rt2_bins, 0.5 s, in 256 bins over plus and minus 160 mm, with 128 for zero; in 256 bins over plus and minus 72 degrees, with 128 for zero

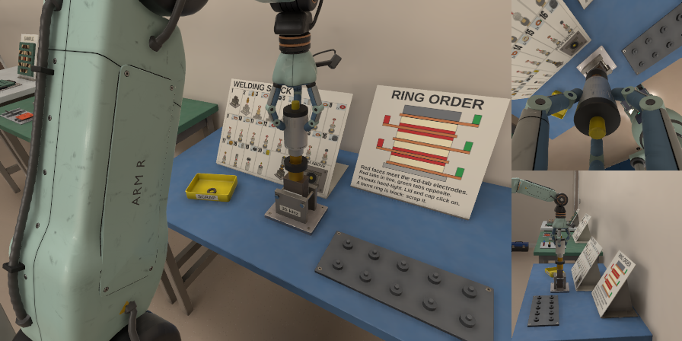R 482 52 280, 0 0 -100, -93 -36 0, 46, tips 0 -31 146, 28 16 146, -26 15 146. Base. Camera -42 -220 559, 66 50 -57, 55 -83 -8

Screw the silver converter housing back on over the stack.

0 128 128 128 128 128 174 155 128 98 141 161 150 148 96 147 147 128 128 128
